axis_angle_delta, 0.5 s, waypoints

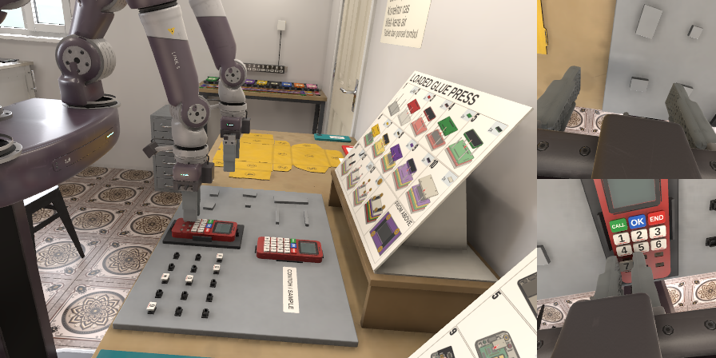R 344 2 895, 0 0 -100, -2 -100 0, 15. L 403 218 943, 1 0 -100, 0 -100 0, 94. Base. Camera 502 -679 1274, 0 92 -39, 100 3 7

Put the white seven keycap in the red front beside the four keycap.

right position: 0.0 0.0 -0.6; rotation: -0.30 0.41 0.86 0.3; gripper: 3.0
left position: 0.0 0.0 0.0
base: 0.0 0.0 0.0
